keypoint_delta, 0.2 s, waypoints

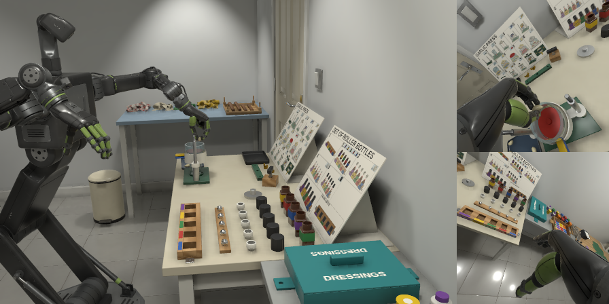R -379 286 1035, -1 100 1, 98 1 -18, 96, tips 15 -12 123, 21 106 124, 4 106 125, -13 107 122, -28 104 102. L -135 417 1694, -2 100 0, -99 -2 -11, 6, tips 15 -35 125, 24 -57 125, 6 -56 125, -10 -43 56, -22 -41 51. Base. Camera 597, -1 28 96, 100 3 0

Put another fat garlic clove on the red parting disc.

R500500501500499499500500499t500500500 L500510503508500502496500498t501489497i499506498m500508496r500501500l501501500 B500500500
